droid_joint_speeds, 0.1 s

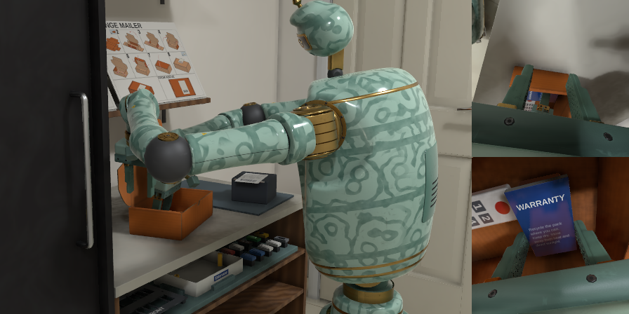R joints 94 -1 -96 69 99 -92 95, 571 53 37, 21 2 -98, -9 100 0, 59. L joints 92 54 -71 108 123 -109 4, 520 231 161, 12 -18 -98, 99 10 11, 44. Torso joints 238. Base. Camera -241 1448 544, 38 -90 -21, -92 -39 1

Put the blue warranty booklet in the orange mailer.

[0.01, 0.00, 0.01, 0.00, 0.01, -0.01, 0.00, 0.36, 0.00, 0.00, 0.00, 0.00, 0.00, 0.00, 0.00, 0.60, 0.000, 0.000, 0.000, 0.00]
